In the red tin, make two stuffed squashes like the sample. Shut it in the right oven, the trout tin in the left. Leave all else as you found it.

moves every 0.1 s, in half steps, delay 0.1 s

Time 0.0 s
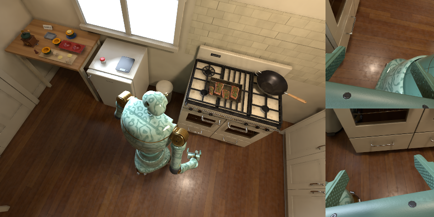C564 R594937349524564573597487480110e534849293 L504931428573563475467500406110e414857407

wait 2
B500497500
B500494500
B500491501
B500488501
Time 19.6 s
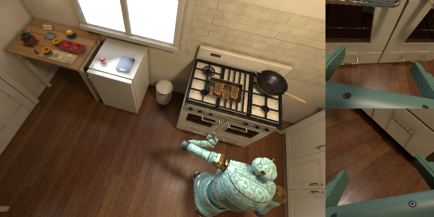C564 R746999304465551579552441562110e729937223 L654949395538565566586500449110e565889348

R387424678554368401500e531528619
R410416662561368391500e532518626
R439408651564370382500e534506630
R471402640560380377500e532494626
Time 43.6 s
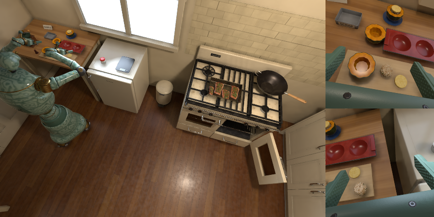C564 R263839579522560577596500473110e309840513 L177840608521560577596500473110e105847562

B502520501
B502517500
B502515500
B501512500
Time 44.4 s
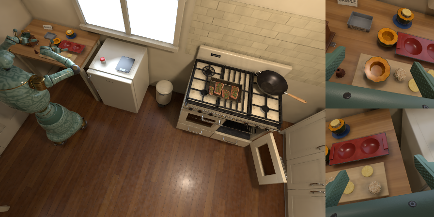C564 R251839584521560577596500473110e299840517 L166840612521560577596500474110e095847565

hold
hold
hold
hold
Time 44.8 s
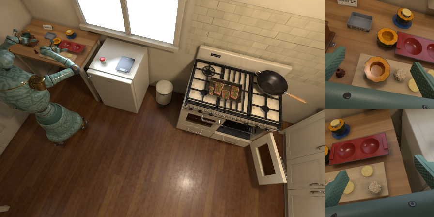C564 R251839583521560577596500473110e299840517 L166840612521560577596500474110e095847565

hold
hold
B504498500
B509494500
B514490500
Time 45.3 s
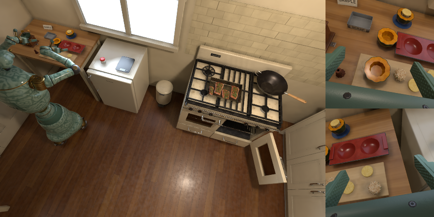C564 R252839584521560577596500473110e301840518 L166839613521560577596500474110e096847567

B517488500
B520486500
B521485500
B521485500
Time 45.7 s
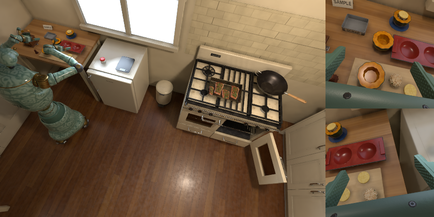C564 R260839590521560577596500473110e308840524 L174840619521560577596500474110e104847573

B519487500
B516489500
B513491500
B508495500
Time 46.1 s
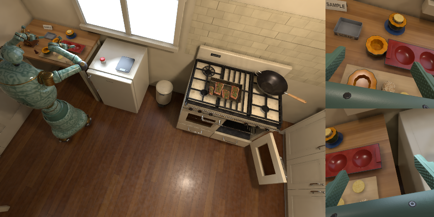C564 R267839597521560577596500473110e315840530 L182840625521560577596500474110e111847579

hold
hold
hold
hold
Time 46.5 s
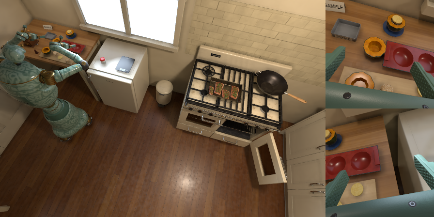C564 R268839597521560577596500473110e316840531 L182840626521560577596500474110e111847579

hold
hold
hold
R540510486498500500500 L507518515500486500500
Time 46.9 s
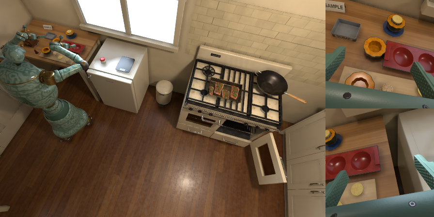C564 R268839597521560577596500473110e316840531 L183840626521560577596500474110e111847579

R581524474 L515538534500472500500
R600530467498500502500 L522542540500466500500
R600528467496500502500 L520542538500466500500
R594526467496500502500 L514542538500466500500
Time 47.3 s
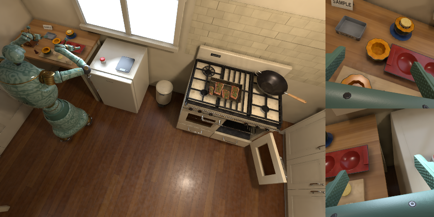C564 R285844592521561576596500473110e327845512 L186847634505561579600500493110e122850582

R594526467496500502500e538504393 L514544538500466500500
R596526467 L519544536502466500500
R589524470498500500500 L519544536502468500500
R554514481498500500500 L517544536500468500500
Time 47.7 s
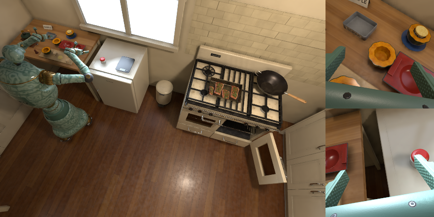C564 R305850585520564574596500474110e334843488 L190857642485561578598500519110e135853584

R517504494 L515544536500466500500
R500500500 L516544538500466500500
L519542536500468500500
L519542534500468500500
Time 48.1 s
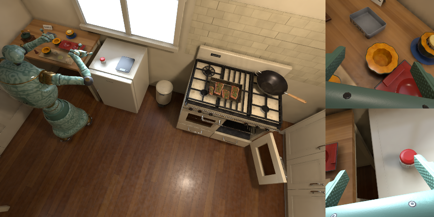C564 R310852584520564574597500474110e335842486 L193867650466561571590500543110e150853584

L517540532500470500500
L510524519502482500500
L503506506502494498500
hold
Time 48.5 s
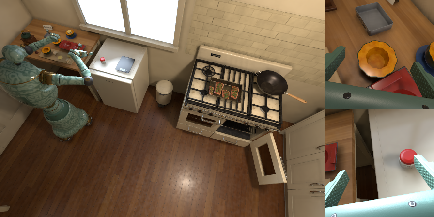C564 R310852584520564574596500474110e335842486 L196874656454561564581501558110e160850583

hold
hold
hold
R500500498
R502500498 L500498498
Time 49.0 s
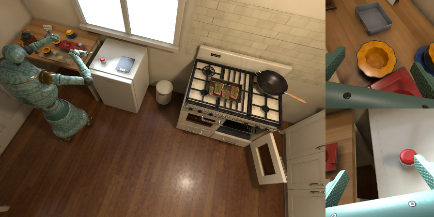C564 R310852584520564574596500474110e335842486 L196874656454561564581500558110e160850583

hold
R500500500
hold
hold
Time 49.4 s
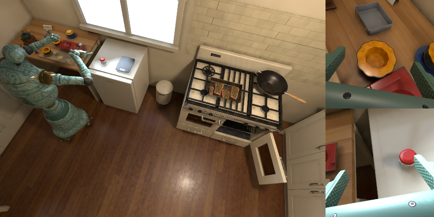C564 R310852584520564574596500474110e335842486 L197874656454561564581500558110e160850583

L493538511
L484574523
L477578530
L477564530
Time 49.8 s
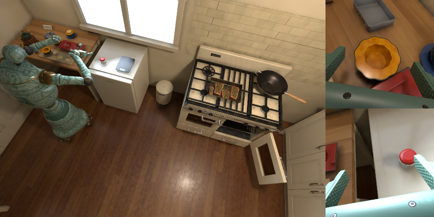C564 R310852584520564574596500474110e335842486 L194886660454561564581500558110e160852582

L479546528500500500500
L482532524
L489516515
L493504505
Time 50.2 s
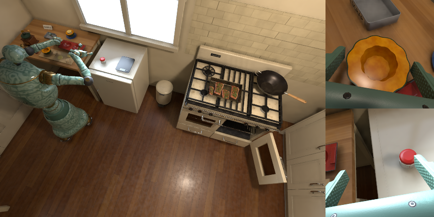C564 R310852584520564574596500474110e335842486 L190893665454561564581500559110e162852582

hold
hold
hold
L500500500500500500497
hold
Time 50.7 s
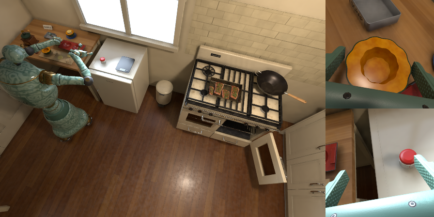C564 R310852584520564574596500474110e335842486 L190893665454561564581500558109e162852582

L500498498500500500497
hold
L498498500500500500497
hold
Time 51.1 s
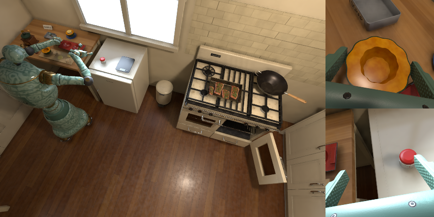C564 R310852584520564574596500474110e335842486 L190893665454561564581500558101e162852582

L500498500500500500497
L500500498
hold
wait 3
L504454496500502500500
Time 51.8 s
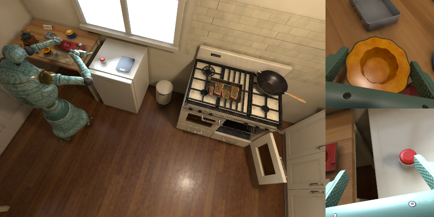C564 R310852584520564574596500474110e335842486 L190893666454561564581500558100e162852582

L515414493500506500500
L546422478500516500500
L578456463500528500500
L599482455502536500500e506504499
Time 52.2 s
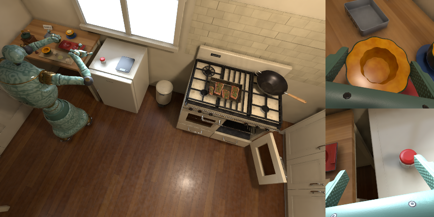C564 R310852584520564574596500474110e335842486 L200880661462562569588500548100e160850583

L603496454502538500500e512502497
L601500453500538500500
L597500455500536500500
L559500471500522500500
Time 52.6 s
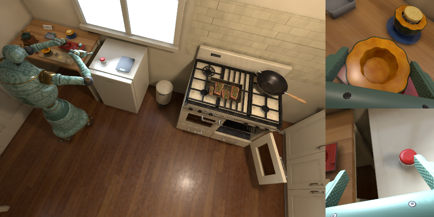C564 R310852584520564574596500474110e335842486 L221880651483561577598500522100e164851582

L521500488
L500498498
hold
hold
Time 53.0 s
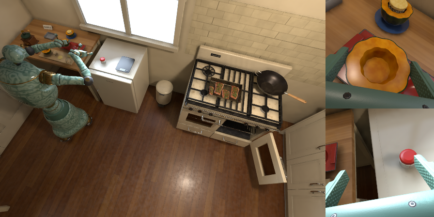C564 R310852584520564574596500474110e335842486 L224880650485561578598500518100e164851582

hold
L496530518
L495560534
L496558524
L499538506
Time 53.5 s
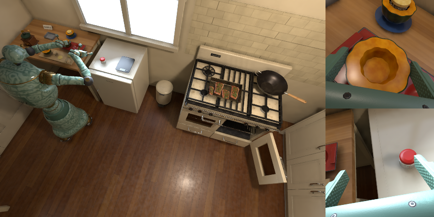C564 R310852584520564574596500474110e335842486 L224888654485561578598500519100e166852580

L498518498
L498504498500500500509
hold
hold
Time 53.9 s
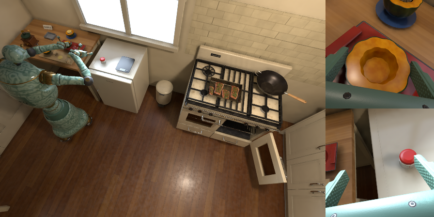C564 R310852584520564574596500474110e335842486 L224892654485561578598500519109e167853580

hold
L500494498
L501468488
L498442474
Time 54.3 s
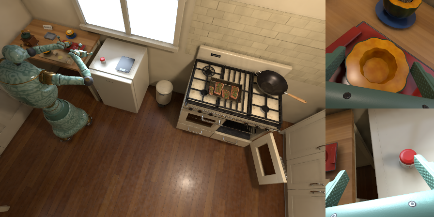C564 R310852584520564574596500474110e335842486 L224889653485561578598500519109e166853580

L484432462500502500500
L466438455498504500500
L444450450496504500500e427510511
L427458447496506500500
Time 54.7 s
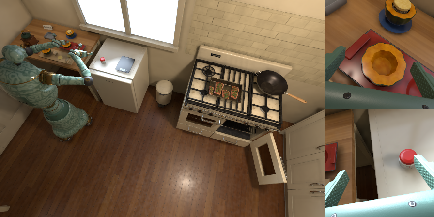C564 R310852584520564574597500474110e335842486 L217876644488562577599500516109e155854583

L419466444496506500500
L417472444496506502500
L417480444496506502500
L417488442496506500500
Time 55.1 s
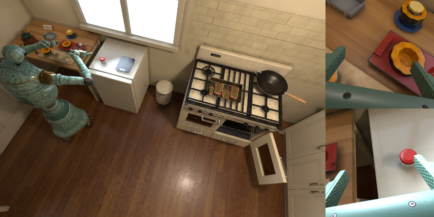C564 R310852584520564574597500474110e335842486 L199870632493564577600500510109e135858582

L415496442496506500500
L413502441496506502500
L415506442494506501500
L421506444494506501500
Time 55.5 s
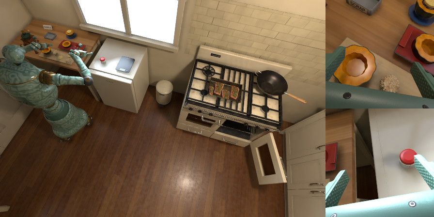C564 R310852584520564574597500474110e335842486 L181870619497566575600500504109e116860576

L449506465
L481504488
hold
L500500500500500500500
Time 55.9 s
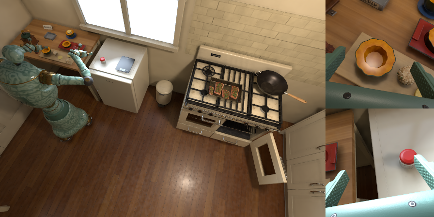C564 R310852584520564574596500474110e335842486 L175870615498567574600500503109e108859573

hold
L498500498
L500508500
L499540512
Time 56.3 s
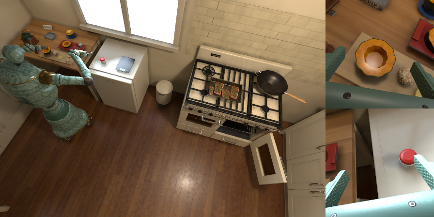C564 R310852584520564574596500474110e335842486 L175871615498567574600500503109e108860573

L496572524
L495576530
L495566534
L497548534
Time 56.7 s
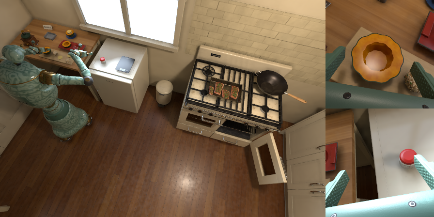C564 R310852584520564574596500474110e335842486 L174886621498567574600500503109e106864569

L497532532
L498514520500502500500
hold
hold
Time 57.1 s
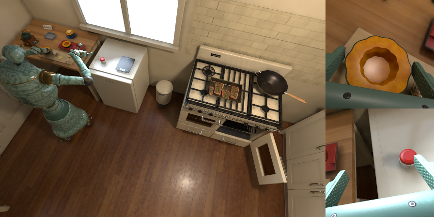C564 R310852584520564574596500474110e335842486 L174890626498567574600500502109e105864568

hold
L500500500500500500497
hold
hold
L500498498500500500497
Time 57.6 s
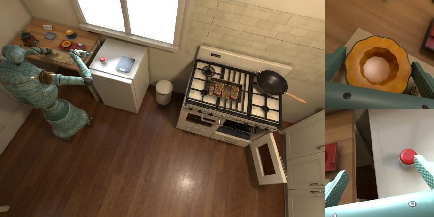C564 R310852584520564574596500474110e335842486 L174890626498567574600500502106e105864568

hold
L500498500500500500497
hold
L500500500500500500497
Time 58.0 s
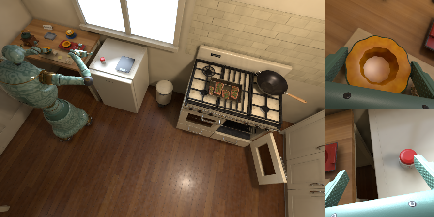C564 R310852584520564574596500474110e335842486 L174890626498567574600500502101e105864568

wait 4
L506458499
L518424502500502500500
L551436511500508500500
L585468516500514500500
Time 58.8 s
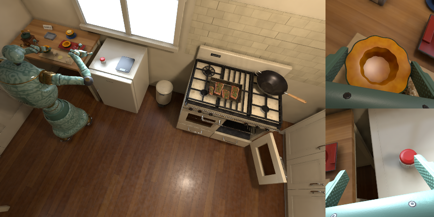C564 R310852584520564574596500474110e335842486 L177881626499567574600500501101e111862573

L599488519502516500500
L603498520502516498500
L601500518500516498500
L603500518500518500500
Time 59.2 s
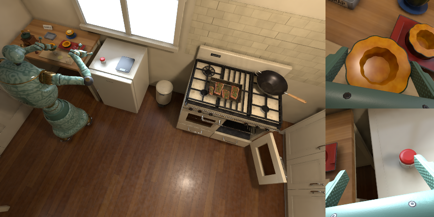C564 R310852584520564574596500474110e335842486 L198879631508567574599500489101e128862579

L603500520502518500500
L603500520502518498500
L603500518502518498500
L601500518500518500500
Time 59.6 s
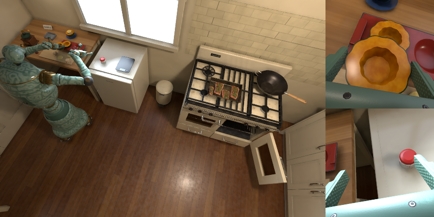C564 R310852584520564574596500474110e335842486 L221880635517567572597500477101e144859582

L601498518500516500500
L601498518502516498500
L601500518502518498500
L595500515500518498500
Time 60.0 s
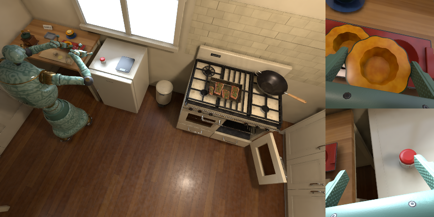C564 R310852584520564574596500474110e335842486 L243881639526567569594500465101e162854581

L558498508
L518496502
L500496500
hold
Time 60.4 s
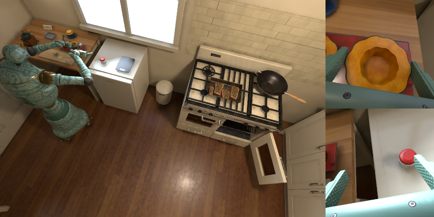C564 R310852584520564574596500474110e335842486 L253881641530567567591500459101e169851580

L500504502
L504530516
L509556529
L508556523502502500500
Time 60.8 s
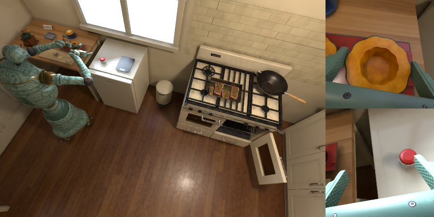C564 R310852584520564574596500474110e335842486 L254885644530567568591500460101e172852579

L503538506
L498516498
L498504498500500500508
hold
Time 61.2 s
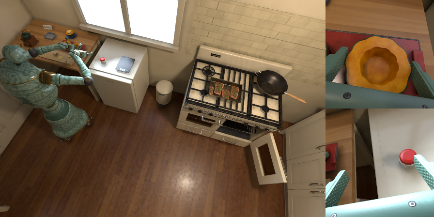C564 R310852584520564574596500474110e335842486 L255892646531567568591500459102e173854577

hold
hold
L498494498
L495470487
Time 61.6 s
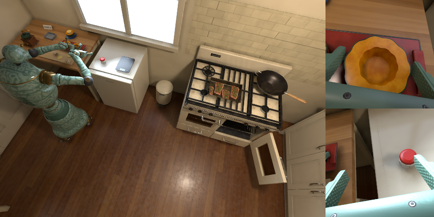C564 R310852584520564574596500474110e335842486 L255892646530567568591500459109e172853577

L490444477500500500497
L484436462500504500500
L479440448500508500497
L472452431500512500500
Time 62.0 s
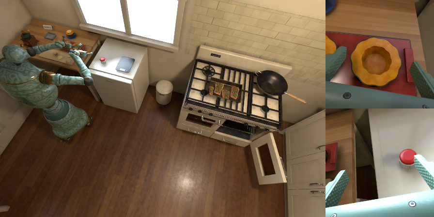C564 R310852584520564574597500474110e335842486 L252880638533567567590500456104e165853581

L470464417500518500497
L468472411500520500500
L468476411500522500497
L469484407500522500500
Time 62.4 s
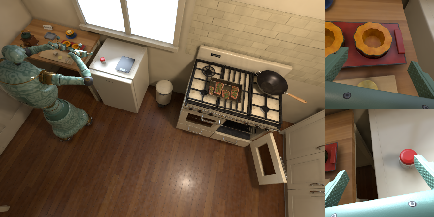C564 R310852584520564574597500474110e335842486 L245873619543566562582500443098e152857582

L467490406500522500497
L467498406498522500500
L467504404498522500497
L467506404500522500500
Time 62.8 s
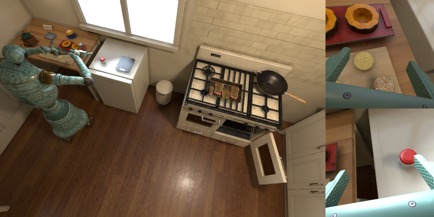C564 R310852584520564574597500474110e335842486 L238872599553565554572500431092e141860581

L468506411500520500497
L481504444500512502500
L494504479500506502497
hold
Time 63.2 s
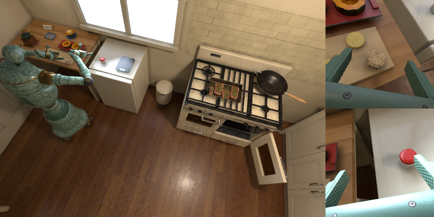C564 R310852584520564574596500474110e335842486 L233873586558565549565500424086e137861580

L498500500498500500497
hold
L500498500500500500497
L500500500
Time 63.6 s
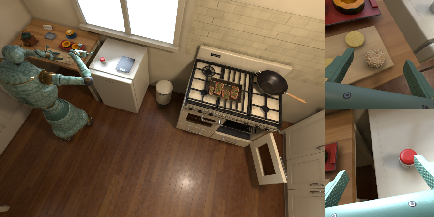C564 R310852584520564574596500474110e335842486 L233873587558565549565500424080e137861580

L500500498500500500497
hold
L500500500500500500497
hold
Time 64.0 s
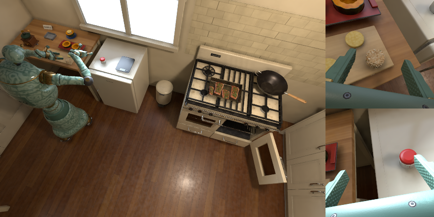C564 R310852584520564574596500474110e335842486 L233873587558566549565500424074e137861580

L500500500500500500497
L509522507
L522556518500500500497
L528572525
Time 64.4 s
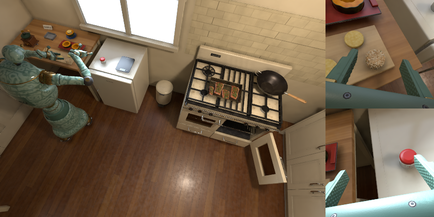C564 R310852584520564574596500474110e335842486 L236879589558566549565500424068e137864579

L526568523500500500497
L523556516
L517544512502500500497
L509528507
